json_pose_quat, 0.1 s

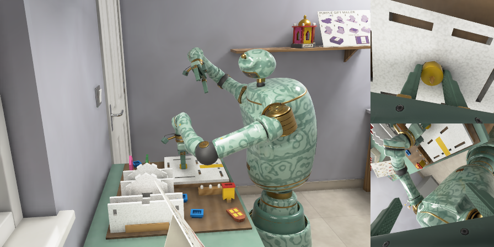R 345 -251 1189, -8 74 -66, -42 -63 -65, 110. L 471 -4 854, 0 1 -100, 0 -100 -1, 35. Base. Camera 548 1465 1479, -6 -96 -28, -100 7 -3
{"right": {"position": [0.345, -0.251, 1.189], "rotation": [0.391, -0.894, 0.180, 0.123], "gripper": 0.110}, "left": {"position": [0.471, -0.004, 0.854], "rotation": [0.006, -1.000, 0.001, 0.001], "gripper": 0.035}, "base": [0.000, 0.000, 0.000]}

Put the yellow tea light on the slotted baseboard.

{"left": {"position": [0.471, -0.003, 0.853], "gripper": 0.048}}
